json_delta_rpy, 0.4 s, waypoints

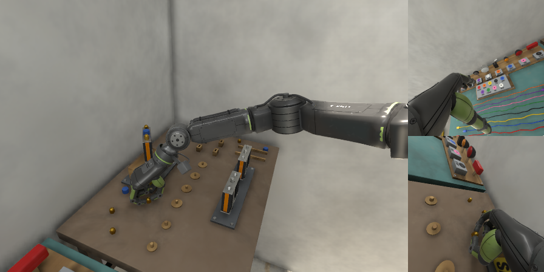R 619 -329 15, 1 0 -100, 85 52 0, 2, tips 19 34 106, 20 57 109, 6 44 68, -10 40 61, -21 39 54. L 512 320 382, 0 0 -100, -100 0 0, 96, tips 15 12 123, 21 -106 124, 4 -106 125, -13 -107 122, -28 -104 102. Base. Camera 401 137 547, 11 -85 -52, -99 -14 3

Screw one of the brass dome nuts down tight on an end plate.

{"right": {"position": {"x": -32.7, "y": -16.9, "z": 65.2}, "rotation": {"roll": 0.1, "pitch": 0.0, "yaw": 0.0}, "grip": 0.00, "thumb": {"thumb_x": -0.5, "thumb_y": 7.0, "thumb_z": -4.0}, "index": {"index_x": 0.4, "index_y": -10.3, "index_z": -5.9}, "middle": {"middle_x": 0.0, "middle_y": 0.0, "middle_z": -3.5}, "ring": {"ring_x": 0.0, "ring_y": 0.6, "ring_z": -2.6}, "little": {"little_x": -0.1, "little_y": 1.1, "little_z": -2.3}}, "left": {"position": {"x": -0.2, "y": 0.1, "z": 0.1}}, "base": {"forward": 0.0, "left": 0.1, "turn_left": 0.0}}
